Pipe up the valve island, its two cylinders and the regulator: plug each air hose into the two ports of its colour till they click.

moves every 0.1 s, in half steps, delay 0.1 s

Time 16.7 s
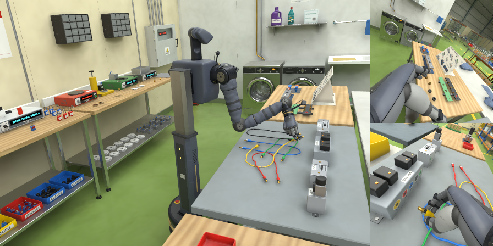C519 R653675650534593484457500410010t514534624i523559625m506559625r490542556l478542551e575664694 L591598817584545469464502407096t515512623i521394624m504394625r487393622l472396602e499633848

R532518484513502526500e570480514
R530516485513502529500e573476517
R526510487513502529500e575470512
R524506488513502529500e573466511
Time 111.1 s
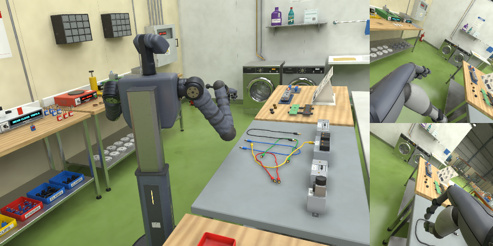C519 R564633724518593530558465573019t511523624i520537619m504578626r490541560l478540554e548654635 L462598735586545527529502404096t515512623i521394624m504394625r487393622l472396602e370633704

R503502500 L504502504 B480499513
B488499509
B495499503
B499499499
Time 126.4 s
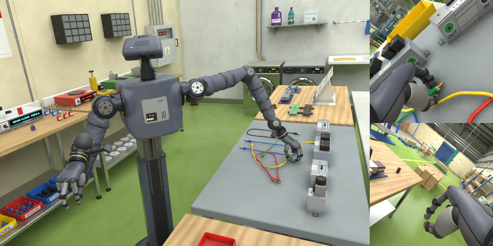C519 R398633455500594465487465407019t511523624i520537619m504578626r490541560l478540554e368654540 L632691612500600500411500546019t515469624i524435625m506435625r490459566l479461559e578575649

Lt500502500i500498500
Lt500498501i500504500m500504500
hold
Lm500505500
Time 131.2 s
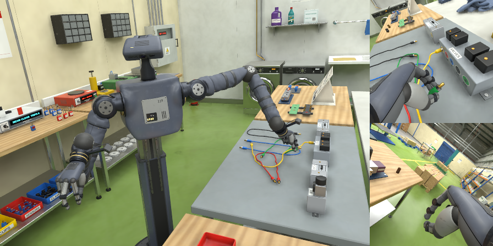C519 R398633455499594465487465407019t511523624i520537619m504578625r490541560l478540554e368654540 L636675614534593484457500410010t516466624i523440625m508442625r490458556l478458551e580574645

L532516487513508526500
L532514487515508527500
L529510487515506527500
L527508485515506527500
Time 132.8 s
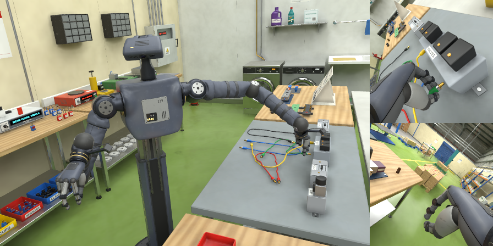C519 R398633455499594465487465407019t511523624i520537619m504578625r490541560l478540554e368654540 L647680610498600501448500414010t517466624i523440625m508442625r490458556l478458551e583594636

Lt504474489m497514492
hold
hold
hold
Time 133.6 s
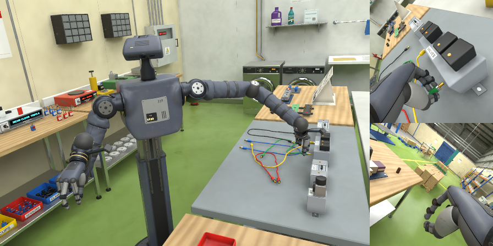C519 R398633455499594465487465407019t511523624i520537619m504578625r490541560l478540554e368654540 L647680609498600501448500414010t517466624i523439625m505443624r490458556l478458551e583594636

L512502492499512499500
L514500492
L516500493
L516500491499500499500t502474489
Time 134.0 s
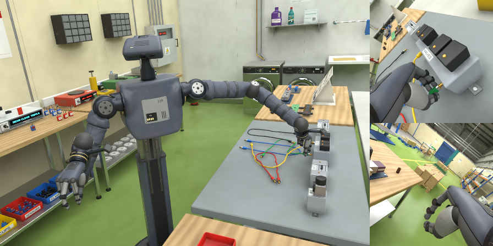C519 R398633455500594465487465407019t511523624i520537619m504578625r490541560l478540554e368654540 L649680608498600501444500417010t517466624i523439625m505443624r490458556l478458551e583595636

L515500489
L516498485
L518498484
L515500486
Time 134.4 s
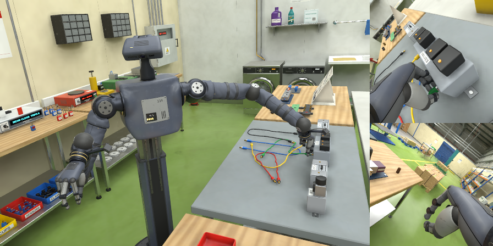C519 R398633455500593465487465407019t511523624i520537619m504578626r490541560l478540554e368654540 L652680607499600501444500417010t516466624i523439625m505442624r490458556l478458551e583597634

hold
R503500497 L512500486499502499500
hold
hold
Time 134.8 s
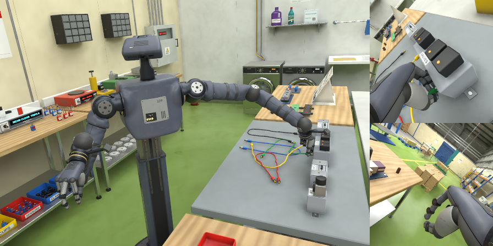C519 R398633455500593464487465407019t511523624i520537619m504578625r490541560l478540554e368654540 L652680607499600501444500417010t515466624i522439625m505442624r490458556l478458551e583599633

hold
R504502496
hold
Lt504471487i499515494
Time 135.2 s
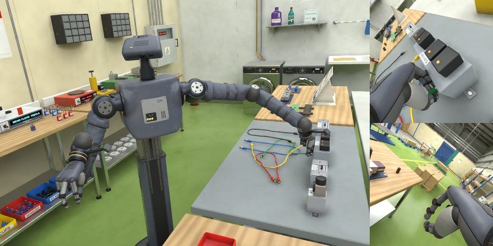C519 R397633455500593464487465407019t511523624i520537619m504578626r490541560l478540554e368654540 L652680607499600501444500417010t515466624i522439625m505442624r490458556l478458551e584599633

R507502496 L512500489t505463481i498519492m500517491
Lt506462480i498520492r500499500e497514500
Le496524501
Le494526503
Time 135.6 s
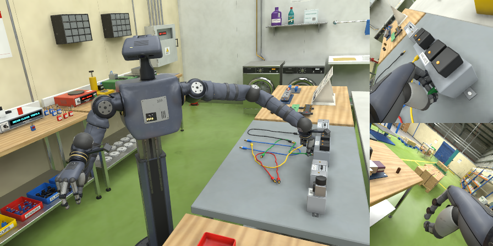C519 R398633455500593464487465407019t511523624i520537619m504578626r490541560l478540554e368654540 L653680606499600501444500417009t514465624i522439625m503442624r490457556l478458551e583599633

L510500488e494526503
Le494530500
Le490534501
Le490534501
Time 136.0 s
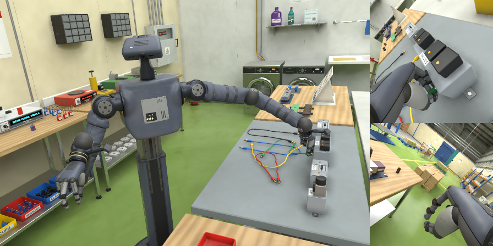C519 R398633455500593465487465407019t511523624i520537619m504578625r490541560l478540554e368654540 L653680606499600501444500417009t514465624i522439625m503442624r490457556l478458551e582605634

Le489536500
Le487540495
Le486542494
Le485546490
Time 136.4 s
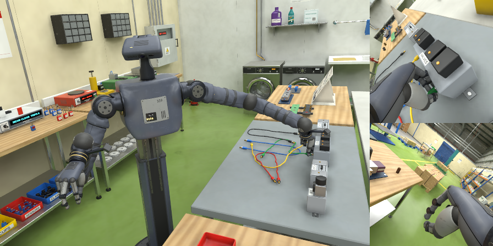C519 R398633455500593464487465407019t511523624i520537619m504578626r490541560l478540554e368654540 L653680606499600501444500417009t513465624i522439625m503442624r490457556l478458551e579612635

Le483544488
Le484542482
Le484544480
Le482544475
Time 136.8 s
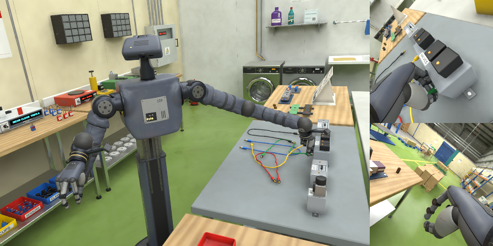C519 R398633455500593464487465407019t511523624i520537619m504578626r490541560l478540554e368654540 L653680606499600501445500417009t513465624i522439625m503442624r490457556l478458551e576621633

Le483542473
Le483538470
Le483536464
Le483534461
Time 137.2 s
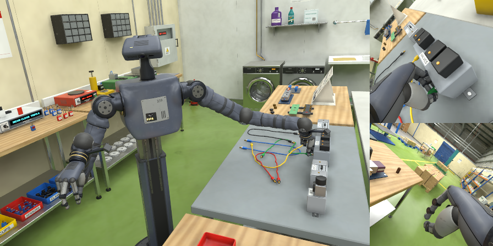C519 R398633455500593464487465407019t511523624i520537619m504578625r490541560l478540554e368654540 L653680606499600501445500417009t514465624i522439625m503442625r490457556l478458551e571630629

Le484532460
L506500492t503478491i500512496m502511495e486526467
L501500499500502500500t500498500i500501500m500501500
L494502503497498491500t500501500i500499500m499499500
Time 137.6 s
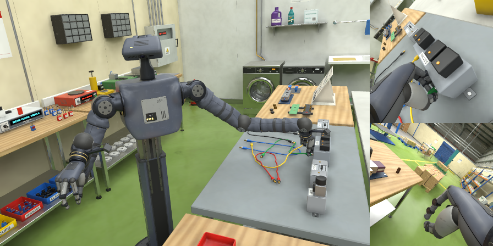C519 R398633455500593465487465407019t511523624i520537619m504578625r490541560l478540554e368654540 L653680606499600500444500417010t514465624i522439626m504442625r490457556l478458551e567637622

L487504504491494473500t500502500i499497500m499498500
L480504508483492456500t500503499i499497499m499497499
L474504510477490443500t500506500i500497500m500496500r500501502l500501501
L474504513470488435500t500504501i501497500m501496500r500502503l501502503
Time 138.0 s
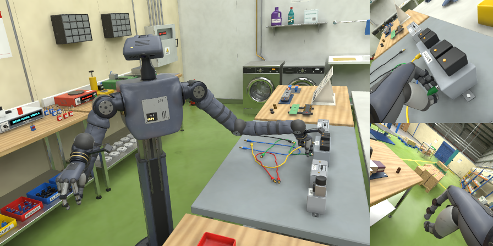C519 R398634455499594465487465407019t511523624i520537619m504578626r490541560l478540554e368654540 L651681607517598494448504415016t514468624i522436626m503438625r490457556l478458551e559644628

L477506511468488434500t501503501i502500500m503497501r500503505l501503504
R501500499 L480508508468488434500m503499500r500501506l501501505
L481510506466490434500t501500500r500501505
R500500500 L480512505464492435500m501500500r500500504l500500502e410534497
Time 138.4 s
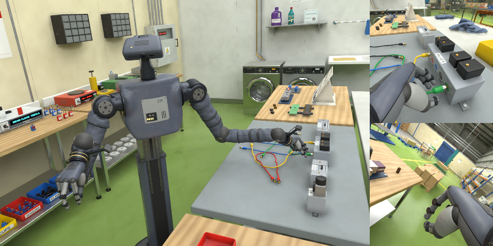C519 R398633455499594465487465407019t511523624i520537619m504578625r490541560l478540554e368654540 L648681609561576477459507409023t515472625i523434626m505435625r490460561l479461556e537656635

L477512508464494435500l500500502e417530482
L480512505471496448500r500500502e437522474
L489510500484498474500l500500502e468512480
R500500500
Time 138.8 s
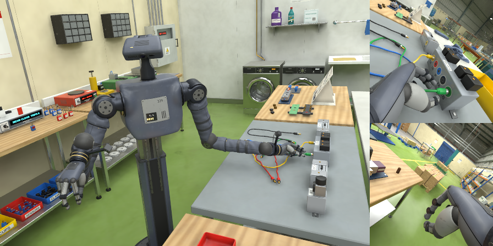C519 R398633455500594465487465407019t511523624i520537619m504578626r490541560l478540554e368654540 L645681610588535467464501407022t515472624i523435625m506435625r490460565l479461559e520663633

hold
L501500501500500500500
L500500500
L501500499t500495500i500505500m500505500
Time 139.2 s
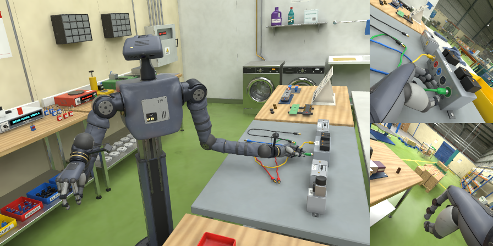C519 R398633455500594465487465407019t511523624i520537619m504578626r490541560l478540554e368654540 L644682610589531466465500406022t515472624i523435625m506435625r490460566l478461560e519663632

L503500497
L506498497t500495500i500505500m500505500
Lt500495500i500506500m500505500
Lt500496500i500505500m500505500
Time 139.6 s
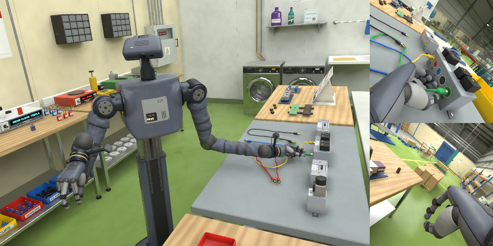C519 R398633455500594465487465407019t511523624i520537619m504578625r490541560l478540554e368654540 L645682609589531467465500406013t515467624i523439626m506439625r490460566l478461560e520663631

Lt500495500i500506500m500505500
Lt500495500i500506500m500506500
Lt500495500i500506500m500506500
Lt500495500i500507499m500507499
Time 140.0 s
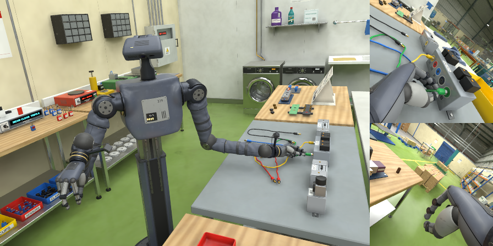C519 R398633455500594465487465407019t511523624i520537619m504578626r490541560l478540554e368654540 L645681609589531467465500406002t515462625i524446626m506444626r490460566l478461560e520663631

Lt500493499m500502498
Lt500492499i500504499m500502498
Lt501488496i498504498m499508496
Lt505466482i494516493m498521489r500500497l501500498
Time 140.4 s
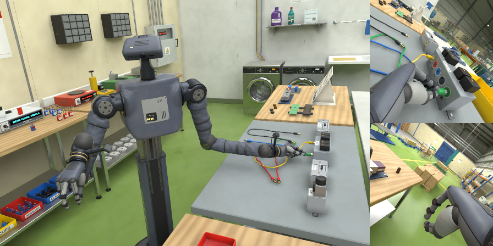C519 R398633455500594465487465407019t511523624i520537619m504578625r490541560l478540554e368654540 L645681609589531466465500406000t515459625i524451625m507444627r490460566l478461560e520663631

Lt509449462i491525485m497531480
Lt512444452i490527482m496533476r500500497l501500497
Li490525483r500500497l501500497
Lt512447454r500500497
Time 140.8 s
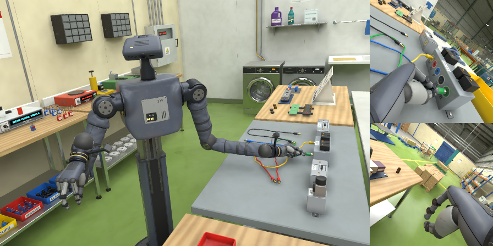C519 R398633455500594465487465407019t511523624i520537619m504578626r490541560l478540554e368654540 L645681609589531466464500407000t514456624i522457623m506446626r490460564l479461558e520663631

Lm496533476r500500497l500500498
L500502503r500500497l500500498
L501502501l500500498
L509498497r500499497l500499498
